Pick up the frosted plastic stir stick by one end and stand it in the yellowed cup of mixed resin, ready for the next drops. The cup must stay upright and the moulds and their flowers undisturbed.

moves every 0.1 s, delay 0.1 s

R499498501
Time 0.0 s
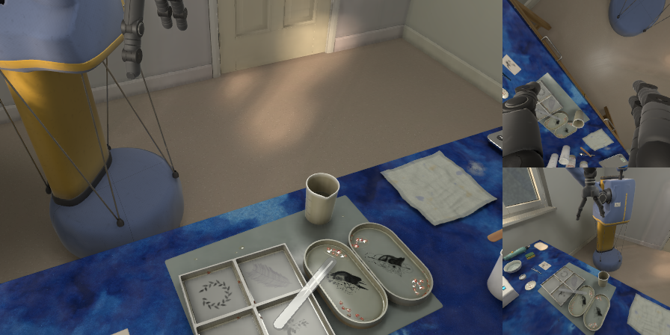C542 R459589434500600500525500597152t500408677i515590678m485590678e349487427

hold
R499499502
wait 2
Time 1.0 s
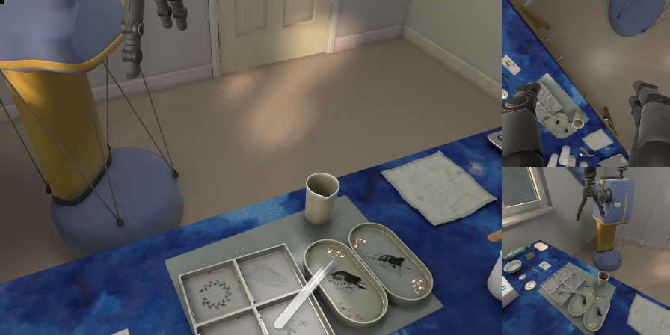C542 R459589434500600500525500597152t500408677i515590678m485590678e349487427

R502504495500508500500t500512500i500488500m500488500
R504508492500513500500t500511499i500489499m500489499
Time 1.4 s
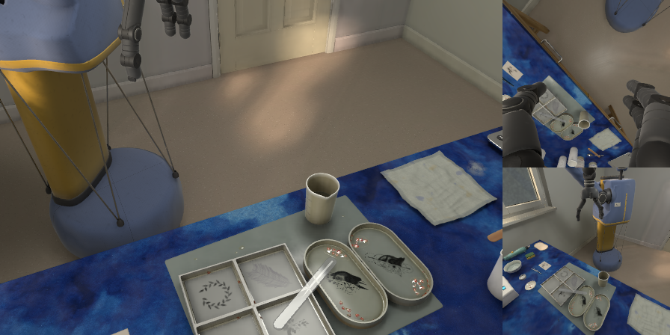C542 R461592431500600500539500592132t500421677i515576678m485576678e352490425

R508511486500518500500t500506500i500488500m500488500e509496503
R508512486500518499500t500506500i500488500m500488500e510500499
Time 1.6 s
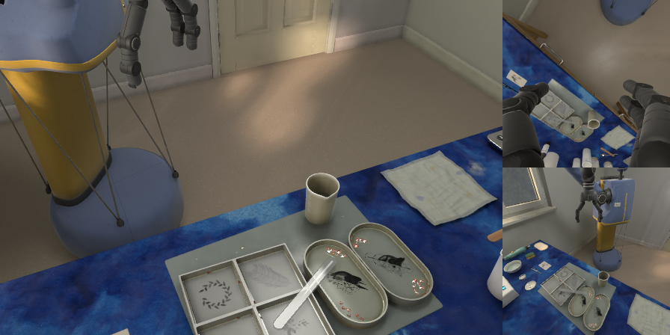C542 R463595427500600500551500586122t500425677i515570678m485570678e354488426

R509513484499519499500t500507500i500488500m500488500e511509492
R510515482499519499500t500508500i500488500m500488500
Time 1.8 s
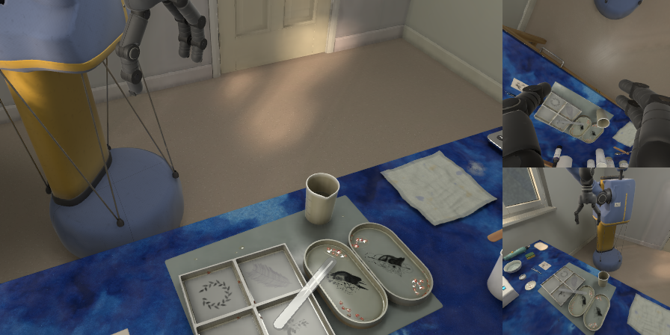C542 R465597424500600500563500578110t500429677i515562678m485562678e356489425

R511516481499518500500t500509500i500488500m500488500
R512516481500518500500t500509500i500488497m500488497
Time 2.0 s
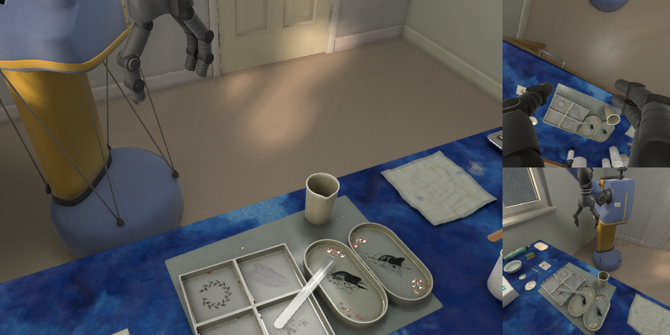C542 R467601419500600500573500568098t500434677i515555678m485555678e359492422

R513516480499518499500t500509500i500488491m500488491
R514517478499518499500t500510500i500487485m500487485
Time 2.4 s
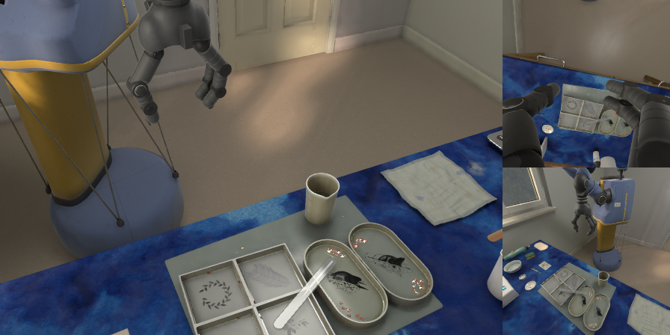C542 R473609410500600500589500546068t500446677i515537666m485537666e367497418

R517521474500518500500t500512489i500490496m500490496
R518521473499518499500t500512485i500494499m500494499
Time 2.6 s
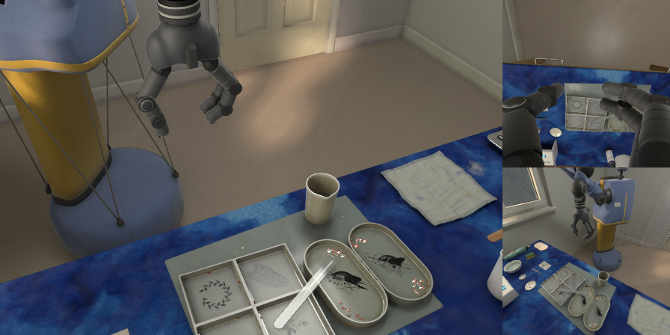C542 R477614404499600501595500533054t500454674i515531661m485531661e372500416

R518521472499518499500t500512487i500495500m500495500
R519523471499518499500t500509492i500495500m500495500
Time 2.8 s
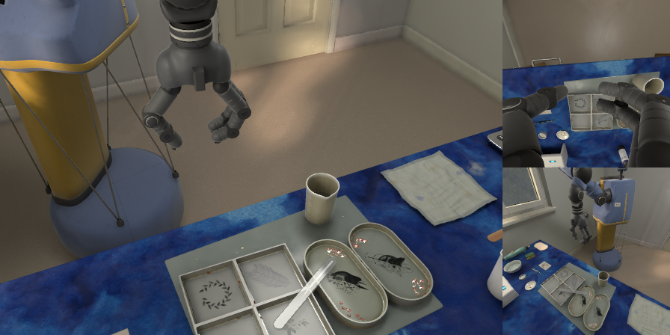C542 R481619398500600501598500519042t500462664i515527660m485527660e377504414

R520525469499518499500t500507497
R521526468499518499500t500505500
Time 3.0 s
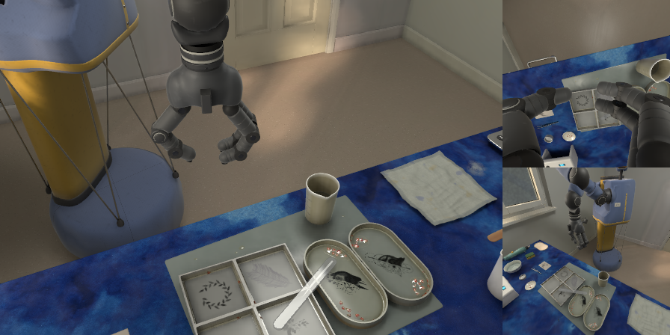C542 R486625391500600501600500506033t500468659i515524660m485524660e383508413

R523526466499519499500t500505500
R523526465500519498500t500503500
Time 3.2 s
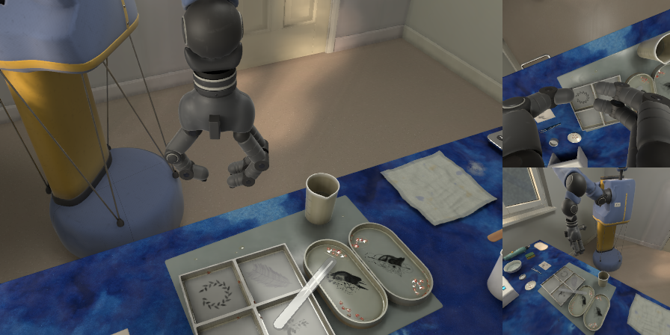C542 R491631384500600501600500492028t500471659i515522660m485522660e389512411

R524527464500518498500t500504499i500498499m500498499
R523527465499517499500t500503500i500499500m500499500
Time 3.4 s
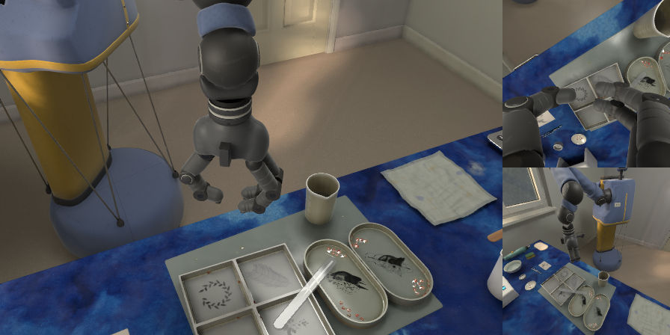C542 R496637376500600501597500477026t500473659i515522660m485522660e396518410

R522527467499517499500t500502499i500498499m500498499
R521524470499515498500t500504498i500497499m500497499
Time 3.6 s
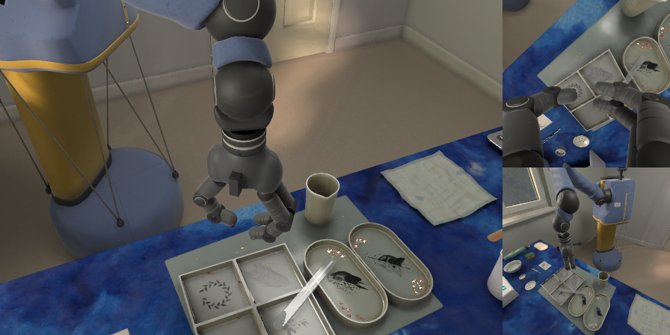C542 R501643368500600501594500465023t500476658i515521660m485521660e404523409

R519522471499514498500t500501500i500501500m500501500
R517519475500512498500t500500501i500502501m500502501
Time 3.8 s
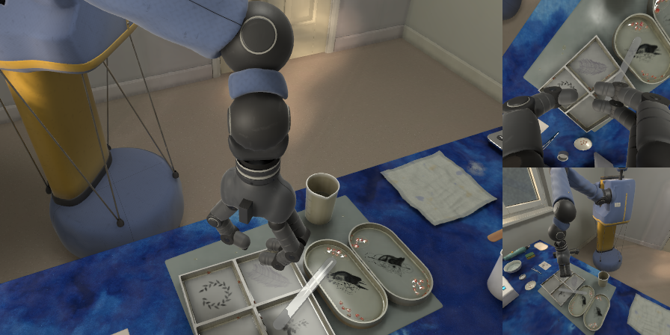C542 R505649361501600501589500455020t500477657i515520659m485520659e410528409

R515517478500511499500i500502501m500502501
R513514481499509499500
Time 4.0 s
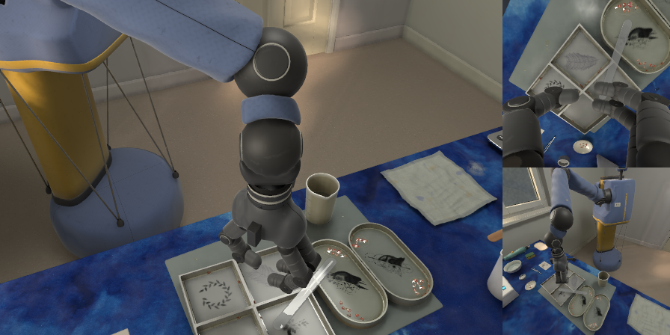C542 R509653355502600502585500447022t500477658i515521660m485521660e415533409

R512512485499508499500
R509509487499507499500
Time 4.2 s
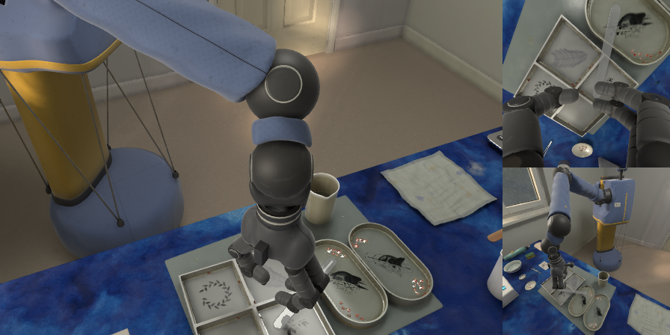C542 R512657351502600502581500441022t500477658i515522660m485522660e420537410

R506507490500505499500
R503503495500503499500
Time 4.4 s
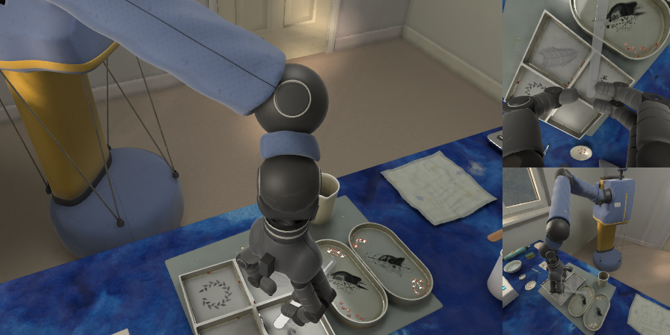C542 R514659348502600502578500437022t500477658i515522660m485522660e422540410

hold
hold
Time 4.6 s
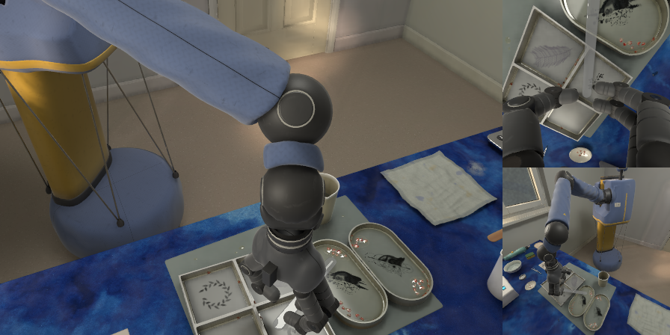C542 R514660347502600502577499436022t500477658i515522660m485522660e423541410

R499498501
hold
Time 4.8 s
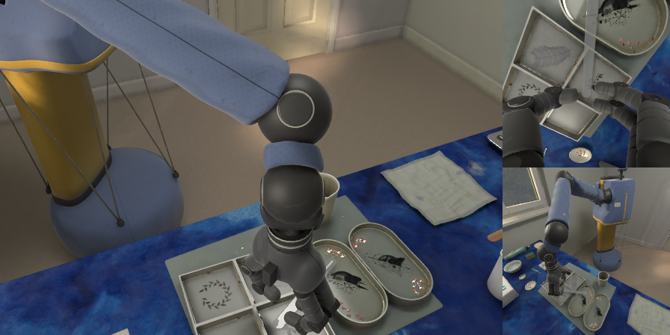C542 R514660347503600502577499436022t500477658i515522660m485522660e422541410

R500504501
R501509502
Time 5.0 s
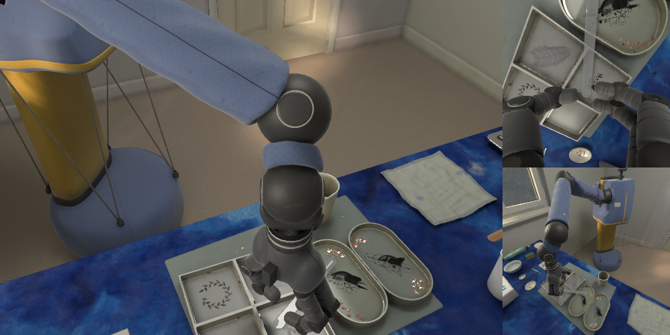C542 R514660347503600502577499436022t500477658i515522660m485522660e423541410

R501513502
R501513502
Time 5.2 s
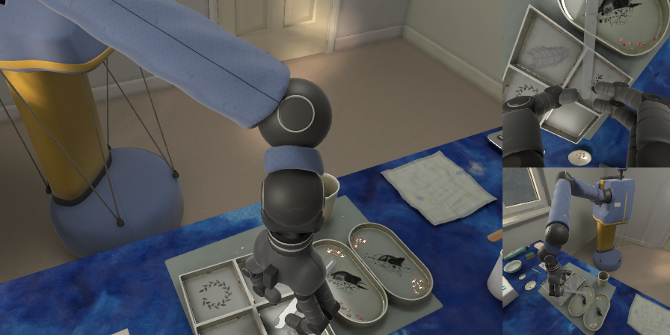C542 R515663347503600502577499436022t500477658i515522660m485522660e424543410

R500510501
R499508501
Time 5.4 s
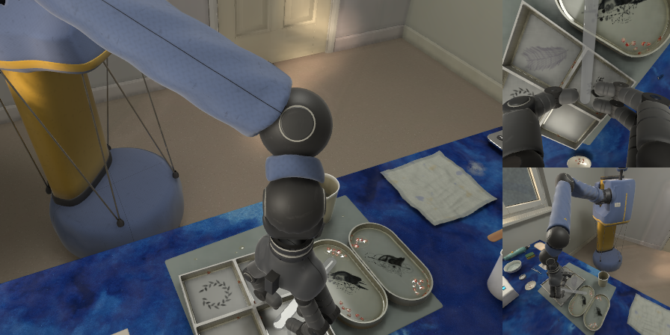C542 R515666347502600502577499436022t500477658i515522660m485522660e424545409

hold
hold
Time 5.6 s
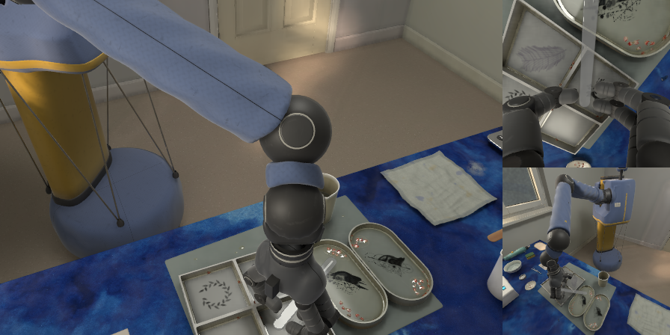C542 R515668347502600502577499436022t500477658i515522660m485522660e424546409

hold
hold
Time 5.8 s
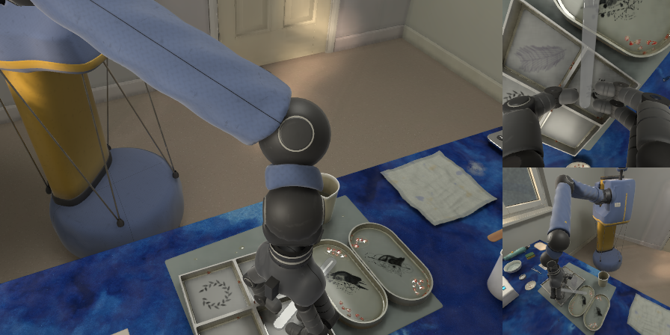C542 R515668347503600502577499436022t500477658i515522660m485522660e424545409

hold
R499497502
R498496503
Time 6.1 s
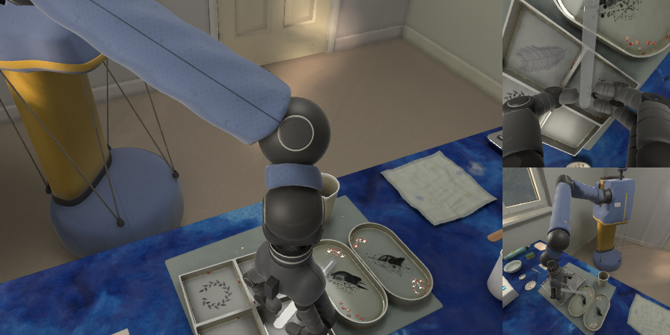C542 R515668347503600502577499436022t500477658i515522660m485522660e424545409

hold
hold
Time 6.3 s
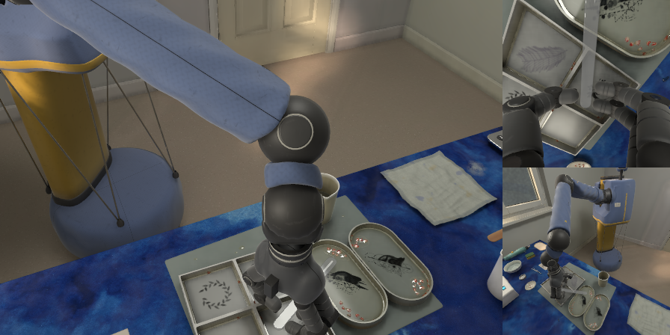C542 R515668348503600502577499436022t500477658i515522660m485522660e423545409

hold
R500499501t500506500i500495500m500495500
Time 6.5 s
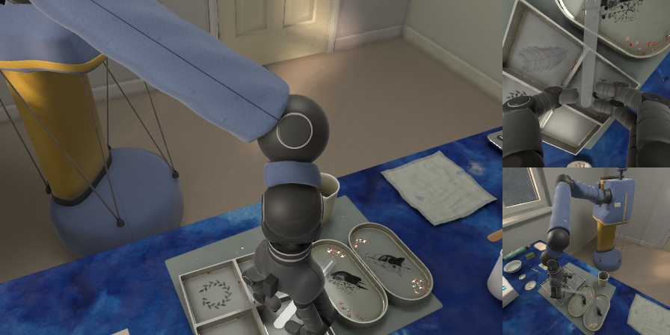C542 R515668348503600502577499436022t500477658i515522660m485522660e423545409

R499500501
Ri500495500m500495500
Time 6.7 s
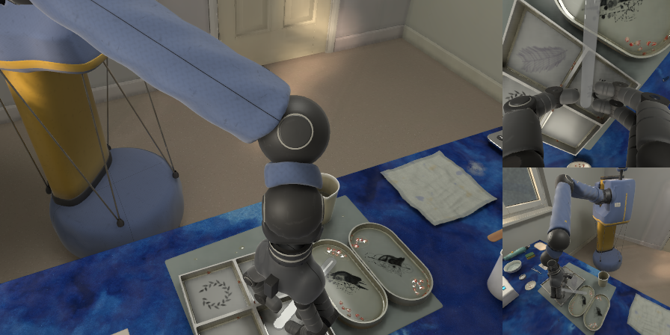C542 R515668348503600502577499436015t500481658i515518660m485518660e424545409

Rt500503500i500495500m500495500
Rt500499500i500495500m500495500
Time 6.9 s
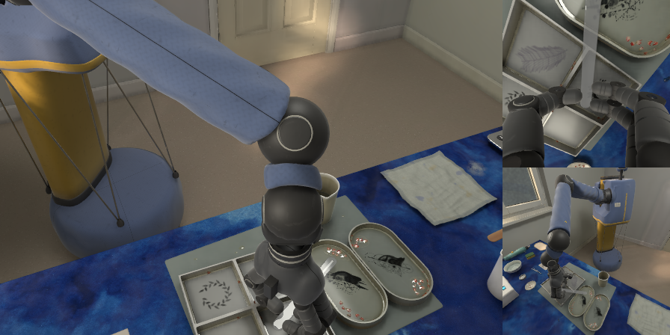C542 R515668348503600502577499436012t500482659i515517660m485517660e424545409

Ri500499499m500499499
R500496502t500502498i500499498m500499498
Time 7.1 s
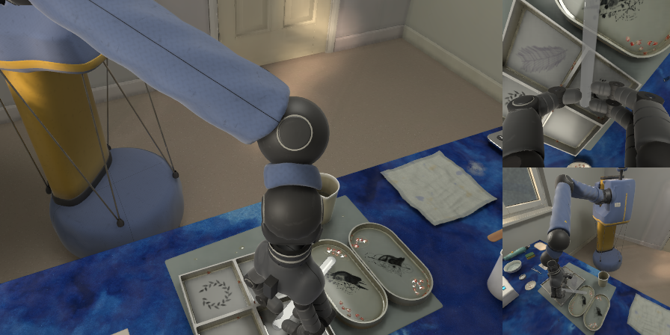C542 R515668348503600502577499436012t500481659i515515660m485515661e424545409

R500486502499499500500t500504497
R500474504497498499500t500505498i500498499m500498499
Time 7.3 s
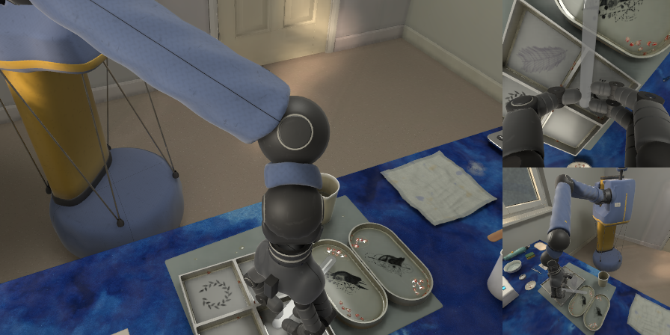C542 R515666348503600501577499436012t500481658i515516660m485516660e423544409

R501462508494495498500
R503455512491491498500i500497499m500497499
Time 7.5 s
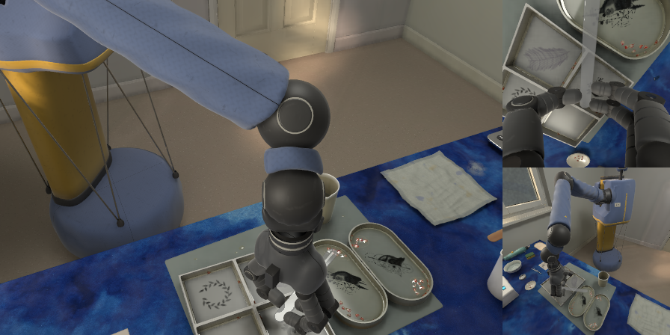C542 R516659349504600497579495439012t500482658i515516660m485516660e420538409

R505456515489488498500t500503498
R506462516487487498500
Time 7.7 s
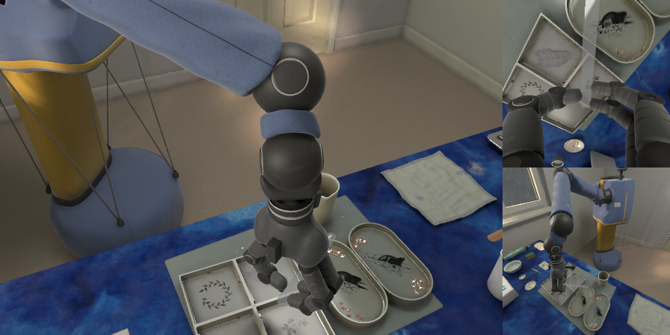C542 R517650352507599490584489447012t500482659i515516660m485516660e415531410

R506468516487487497500
R506471516487487497500
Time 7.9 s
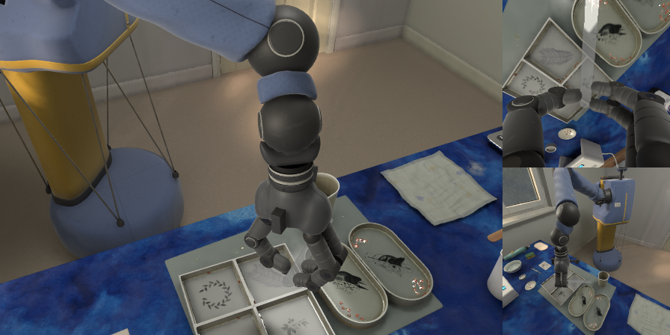C542 R518643355510598481589482457012t500482658i515516660m485516660e411524411

R506474516487487497500
R506476517487487497500
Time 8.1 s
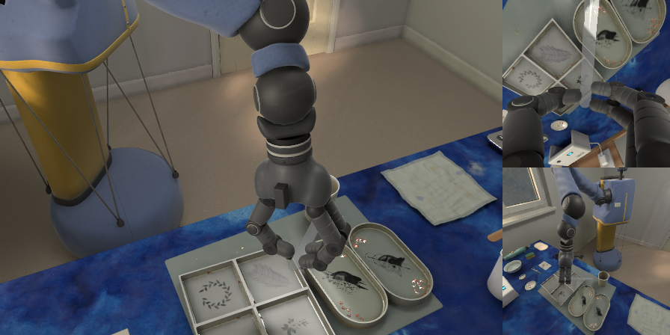C542 R520637358515595472592476468012t500482658i515516660m485516660e407519413

R505478517487487497500
R506479517487487497500
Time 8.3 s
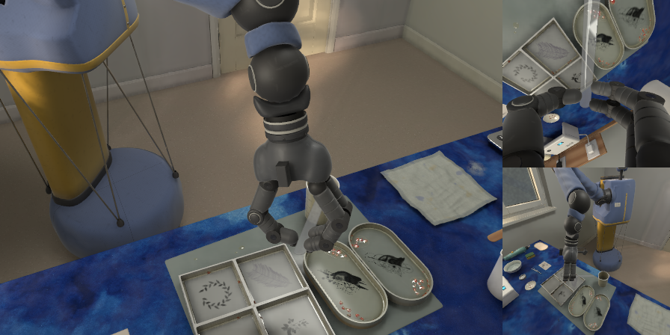C542 R521633361520591465594472480012t500482658i515516660m485516660e403515413

R506480517487487497500
R506481517487487497500
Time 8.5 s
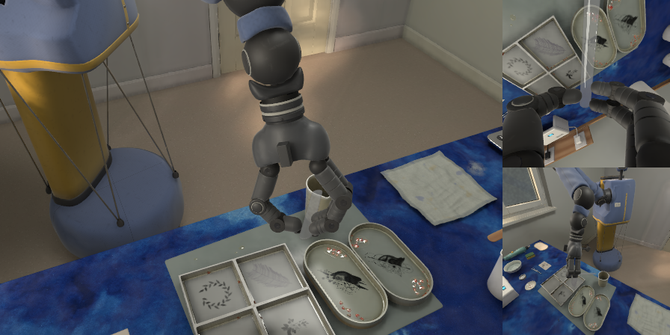C542 R523629364526587458594468492012t500482658i515516660m485516660e400512415

R505482517487487497500
R506483517487487497500e491490503
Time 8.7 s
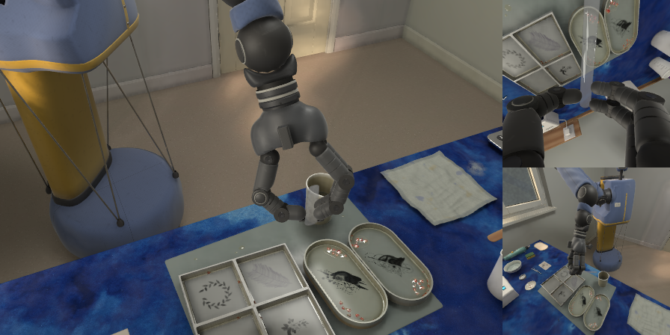C542 R525625367532582453594466504012t500482658i515516660m485516660e397509415

R506484517487487497500e491491503
R506484518487487497500e490494501
